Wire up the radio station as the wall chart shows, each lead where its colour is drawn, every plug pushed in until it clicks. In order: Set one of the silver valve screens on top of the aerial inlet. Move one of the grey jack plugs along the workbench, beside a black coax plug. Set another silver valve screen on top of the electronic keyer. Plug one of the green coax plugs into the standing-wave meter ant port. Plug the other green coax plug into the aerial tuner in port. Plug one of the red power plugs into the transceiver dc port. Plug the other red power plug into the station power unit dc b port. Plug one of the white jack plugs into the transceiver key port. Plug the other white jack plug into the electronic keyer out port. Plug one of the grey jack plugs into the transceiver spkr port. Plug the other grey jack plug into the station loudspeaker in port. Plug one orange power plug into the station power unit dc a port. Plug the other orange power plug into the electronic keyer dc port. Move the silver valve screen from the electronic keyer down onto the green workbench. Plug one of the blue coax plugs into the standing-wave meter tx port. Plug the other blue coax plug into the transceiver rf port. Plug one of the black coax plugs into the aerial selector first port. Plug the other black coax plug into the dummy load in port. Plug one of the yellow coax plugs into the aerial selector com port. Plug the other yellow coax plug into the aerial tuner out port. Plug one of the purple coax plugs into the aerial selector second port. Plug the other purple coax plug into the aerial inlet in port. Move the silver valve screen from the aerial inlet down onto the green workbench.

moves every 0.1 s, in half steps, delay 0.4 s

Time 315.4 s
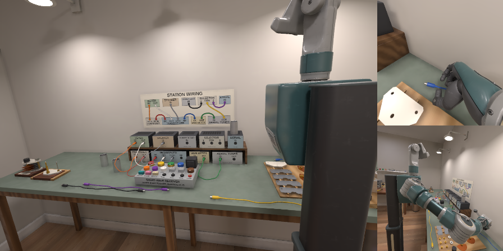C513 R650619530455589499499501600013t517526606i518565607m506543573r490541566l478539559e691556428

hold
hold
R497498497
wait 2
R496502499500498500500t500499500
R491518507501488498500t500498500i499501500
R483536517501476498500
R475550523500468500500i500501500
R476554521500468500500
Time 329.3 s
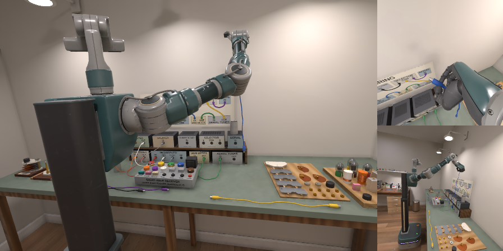C513 R563487526457579544578508562002t519534606i518558607m506545563r490543556l478542551e545499426

R514576473501514503500
R511590470499516502500
R507598468498518499500
R497602471494518498500
R490606473492518497500t502511494e515532450
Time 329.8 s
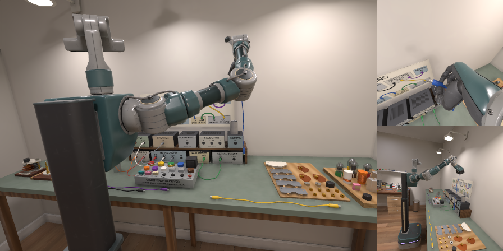C513 R565496523459578547581508558002t517534606i519557607m506545563r490543556l478542551e548504421

R482604479489518496500e510522461
R476604483487518495500
R466602488487518495500
R458602492484518497500
R451598495486518497500
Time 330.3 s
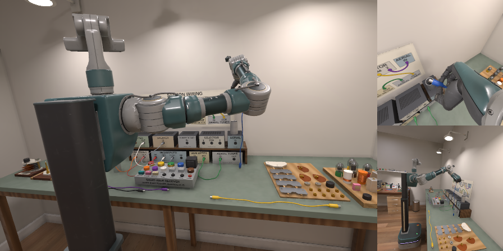C513 R566525516469581549590509542002t517534606i519557607m506545563r490543556l478542551e555517404

R444592502486518497500
R437590503488518498500
R432586508490518499500e492514540
R428584511494518500500e489516543
R425578514496518501500e486516552
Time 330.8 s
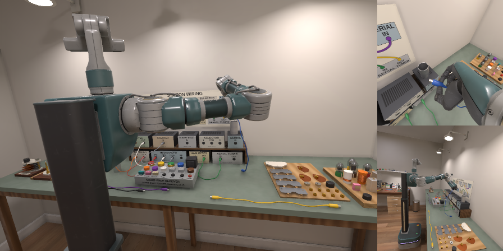C513 R557548514478587544596511528002t517534606i519557607m506545563r490543556l478542551e555521404

R423578515497520501500
R421574519498520499500
R421574521499520502500t503511494i502489493
R420574523499520502500
R420574523500520500500
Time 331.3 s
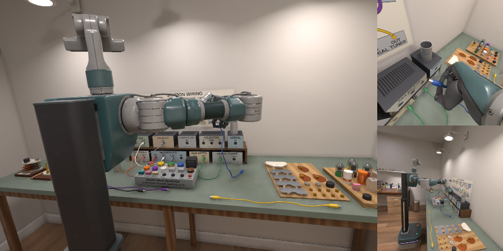C513 R540571516485590541599512511002t517534606i519557607m506545563r490543556l478542551e553525414

R421574525500518500500
R426576525502520501500e446540568
R430580524501520503500e442542562
R441578522499518502500e443544554
R455576518500516500500e450542540
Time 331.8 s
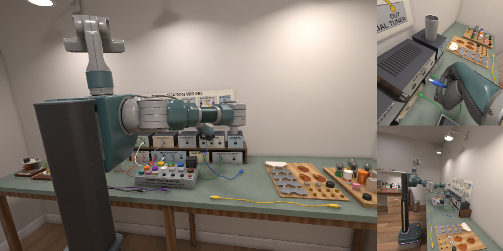C513 R521590522492590542599512493002t518534606i518557607m506545563r490543556l478542551e544534432

R474564512500512500500
R487552506500508500500
R495530502502504501500
R496512499
hold
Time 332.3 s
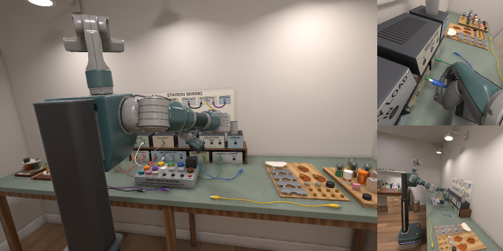C513 R506610528498590543596514477002t518534606i518557607m506545563r490543556l478542551e530545447

hold
hold
hold
hold
R500498500
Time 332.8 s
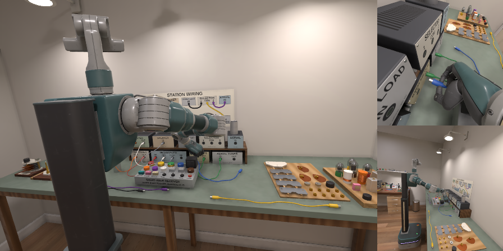C513 R506616529498590544596514475002t518534606i519557607m506545563r490543556l478542551e527549449

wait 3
R483514505497496509500
R470528513493492521500
R467534516490490522500
R472526513491490518500t502513493i502488493
R481514506496494511500t502512494i502489494
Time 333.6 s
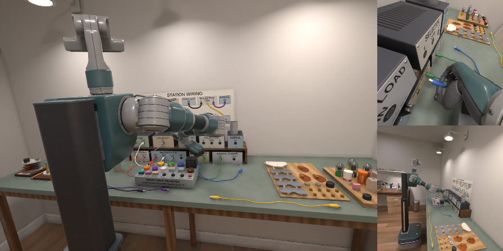C513 R506616529498590544596514475002t518534606i519557607m506545563r490543556l478542551e527549449

hold
hold
hold
hold
hold
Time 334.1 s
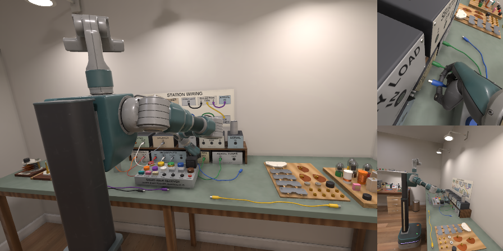C513 R499623532482591537594527480002t518534606i520558607m506545563r490543556l478542551e524551450

hold
hold
hold
hold
hold
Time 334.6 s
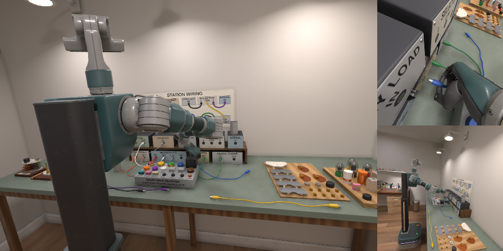C513 R499623532481591537594528480002t518534606i518558607m506545563r490543556l478542551e524552450

hold
R499518502503502499500
R501536504505504498500
R501540509504504499500
R499526515504504499500e481508510
R499512515t501513494i502488494
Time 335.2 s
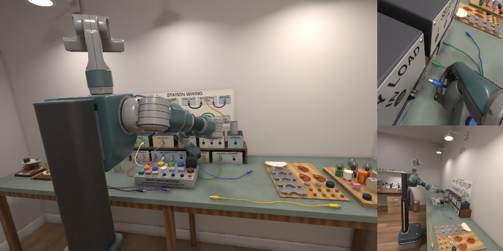C513 R499623532481591537594528480002t518534606i518558607m506545563r490543556l478542551e524551450

R500502511
R501498509
R499498508
R499498508
R499496510t503514493i503486492
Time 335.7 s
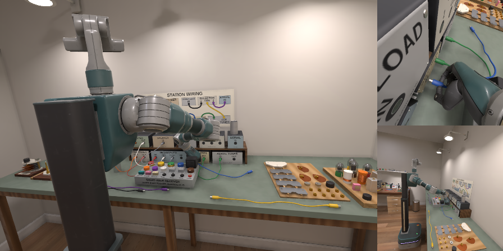C513 R500630535483590541594527478002t518534606i518558608m506545563r490543556l478542551e520555452

Rt504517491i504483490
R497496508t504519489i504481488
Rt505521487i505479486
Rt505524485i505477484
R498496506t506526483i506476482
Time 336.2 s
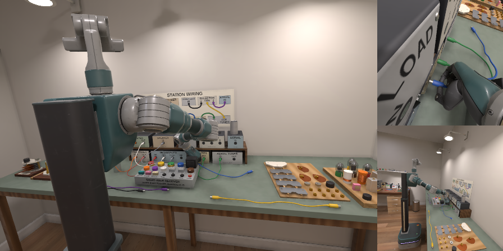C513 R500630537483590541594527478002t516534606i518558608m506545563r490543556l478542551e519555453

R498498499
R497498490
R499500491i506475481
R500502494t505524484i506476483
R500502500t504520487i505480486m500501499r500501499l500500499
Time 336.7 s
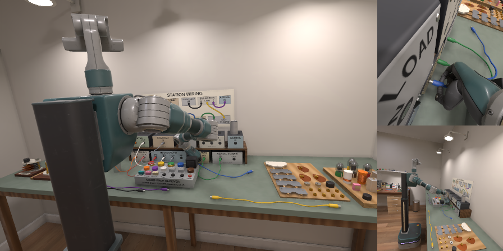C513 R500630537483590541594527478001t516535606i518558608m506545563r490543556l478542551e519555453

R499500504t503516491i504483490m500501498r500501498
R497496508t503513494i503487493
R499496510t503515492i503484491m501500500r499500500
R499496510t503518490i504482489m500500501r500500501l500500501
Rt504521487i505480486
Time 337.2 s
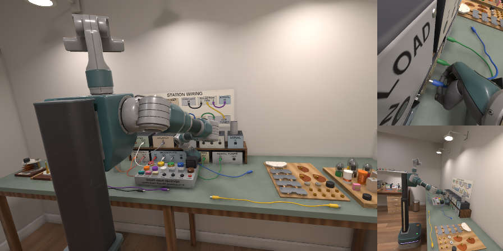C513 R500631536483590541594527478001t517535606i518558608m506545562r490543556l478542550e520555452

Rt505523485i505478484
Rt506525483i506476482m500499501
R498496506t506526482i506475481
R496498499
R497498490
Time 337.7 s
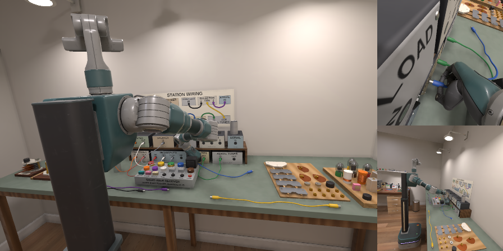C513 R500631537483590541594527478002t515535606i518558608m506546562r490544555l478542550e518555453

R497496490
R498492493t505524484i506476483
R498492499t504521487i504479486m500501499r500500499l501500499
R498496506t504517491i504483490m500501498l500500499
R497498509t503513493i503486492
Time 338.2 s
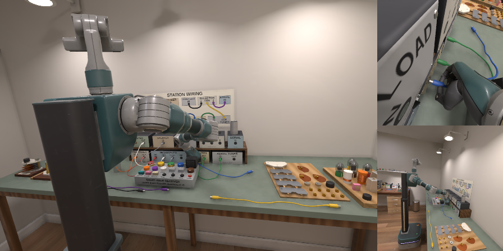C513 R500631537483590541594527478001t516535606i518558608m506545563r490544555l478542551e519555452

R497496509m501500500
Rt503516491i503484490m500500501r500500501l501500501
Rt504519489i504482488
Rt504521487i505479486
Rt505523486i505477484
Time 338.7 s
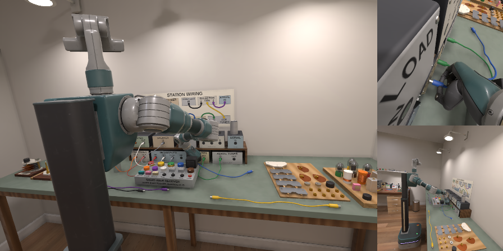C513 R500630537483590541594527478002t516535606i518558608m506546561r490544555l477542550e519555452

Rt505527481i506474480m500499501
R497496508t506528480i507474479
R496496511
R495494513
R495494513
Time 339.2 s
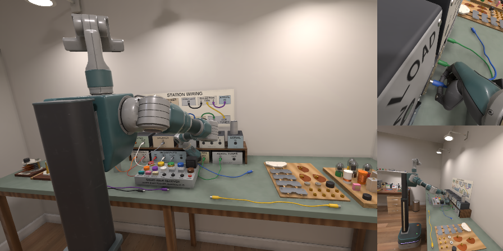C513 R500630537483590541594527478002t516535606i518557608m506546562r490544556l478542551e519555453

R497492516
R495492520
R495492521
R495492521
R495492521
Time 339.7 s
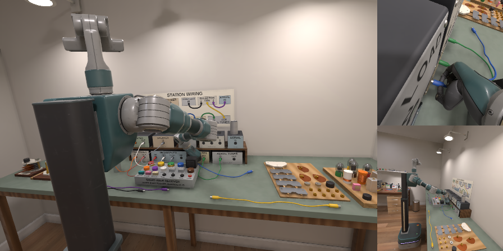C513 R500630538483590540594527477001t515536606i518558608m506545563r490544556l478542551e518555453

hold
hold
R498494506t507525482i507472479
R500498500t505519489i505479486m500500502r500499502l501499502e510492497
R501498498t503505497i501494495m500499506r500498506l501499503
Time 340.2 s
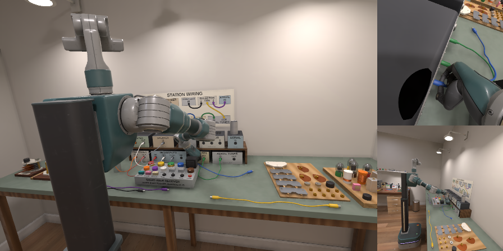C513 R500630540484590540593527477000t515537605i518559608m506545563r490544556l478542551e516555455

Rt502493501i500506499m500497509r500496507l501498507
Rt502490502i499508500m500499508r500498507l500499504
Rt502490502i499508500m500499504r500499505
Rt500495500i499504500m500501503r500500502l500500502
Rt500500499i500501500r500500502
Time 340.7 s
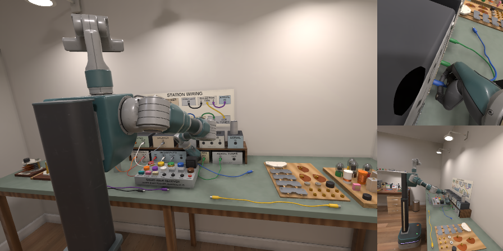C513 R500630539483590541594527478001t516536606i518559608m506544565r490542558l479541552e517554454

Ri500499500r500500501
Rl500499501
R499500497
Rl500499501
hold
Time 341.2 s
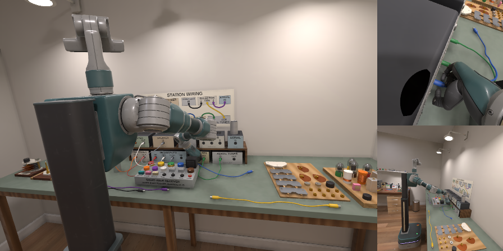C513 R500629540483590541594528478014t518526607i517568607m506543574r490540566l479540558e517554454

hold
R519482481501506498500t500499500i500501500
R540468465500516494500
R564466451500528489500
R577478444500538487500
R585488441499542485500e527494478
R585492441497544484500e522494480
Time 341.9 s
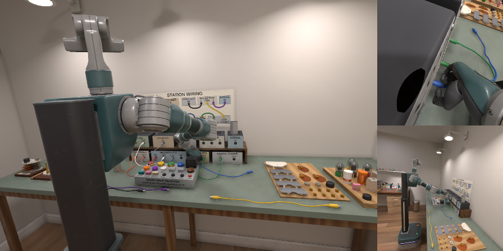C513 R502629539484590541593527477013t518527606i517567607m506543574r490540566l478539559e519554453

R586494441497544484500e519496483
R586496441495544483500e516500484
R586496441495544485500
R586496441493542485500e509516482
R588496442492540487500e505528479
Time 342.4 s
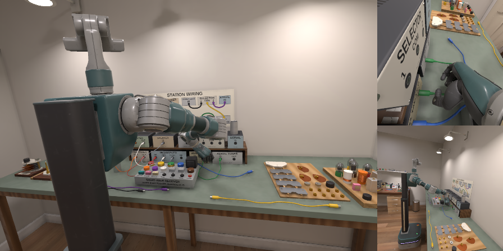C513 R523623525508591542584517448014t518526606i517568607m506543574r490540566l478539559e528551447

R586496441491536488500e506526477
R588496442496524492500
R586496441
R584496443
R576496446500500500500
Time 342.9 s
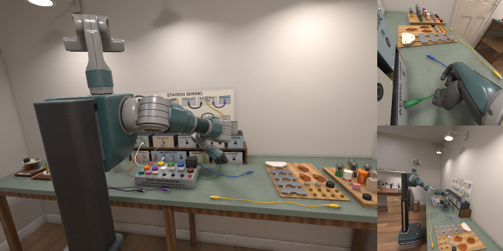C513 R546623510533590529560504420014t518526606i517568607m506543574r490540566l478539559e531554441

R561496458
R544496471
R522498485
hold
R497498497
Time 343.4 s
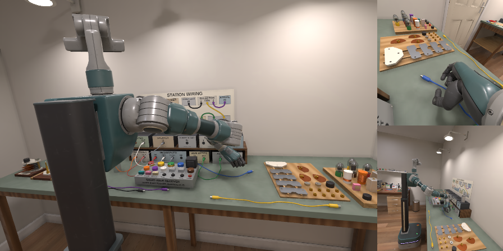C513 R569622496539589524551500414014t518526606i517568607m506543574r490540566l478539559e540553429

hold
R499500497
R509512505498498499500
R517528512498496499500
R519540517
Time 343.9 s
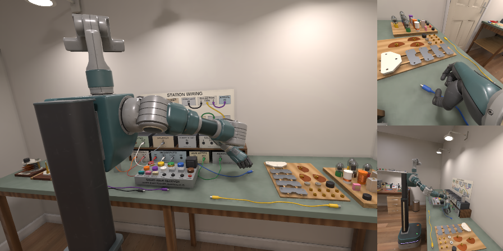C513 R575622492539589524552500414014t518526606i517568607m506543574r490540566l478539559e542552426

R518544515500496500500
R515542512e475516527
R511536506e477514524
R505526504e479514518
R500520500e485512514
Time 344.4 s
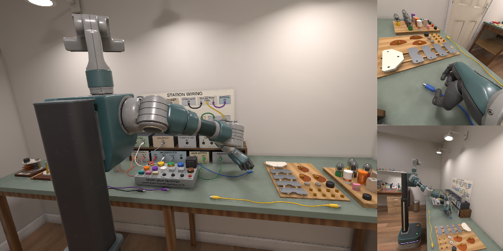C513 R579627494539589523553499415014t518526606i517568607m506543574r490540566l478539559e540555429

R498510499
hold
hold
hold
hold
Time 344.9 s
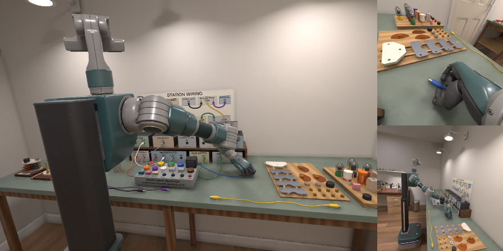C513 R581637497538589524554499416014t518526606i517568607m506543574r490540566l478539559e535558434

hold
hold
R496496499
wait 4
R499500497
R499502497
hold
R496502499
hold
Rt500505500i501495500
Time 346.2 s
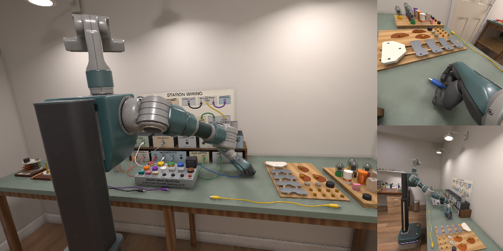C513 R581637497538589524554499416014t518526606i517568607m506543574r490540566l478539559e534559434

R499500497
hold
Ri500495500
hold
Rt499502500i500496500
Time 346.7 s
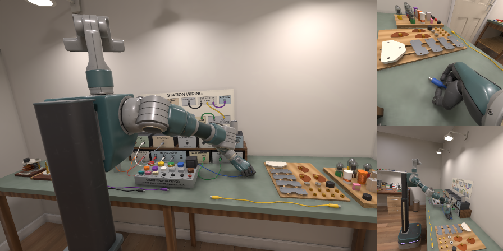C513 R581638497538589524554500416011t518529606i518565607m506543574r490540566l478539559e534559434

Rt499503500
Rt500503499i501496498
Rt501512493i503487492m500500497r500500498l501500498
Rt503521487i505479485r500500497
Rt502518490i503482489m500500497l501501497
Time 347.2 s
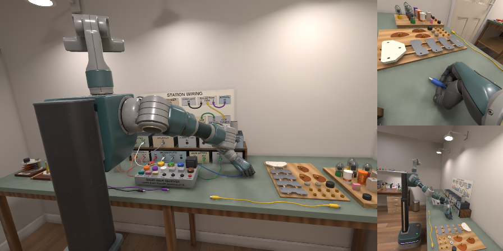C513 R581638497538589524554500416005t518532606i518560608m506543574r490540566l478539559e534559435

Rt501514494i501485492m500500497r500500497
Rt501510497i502489495m500500497r500500497l501500498
Rm500500497r500500497l500500498
Rm500500497r500500497l500500498
Rt502511494i501486492m500500497r500500497l500500498
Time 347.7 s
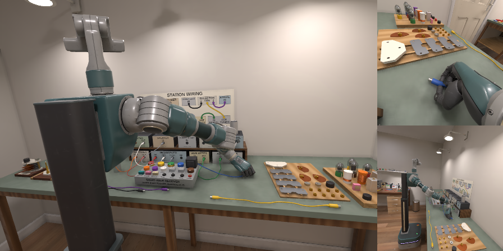C513 R582638497538589524554499416001t518535604i519558607m506543571r490540564l479540557e534559435

Rt503514493i501484490m500500497l500501498
R494486498t503515492m500500497r500501497l500501498
R487468500500498500500t502513494i503487492l500501498
R475444504502490501500t501510495i502489493m500501498
R461428509504478501500r499501499l500501499
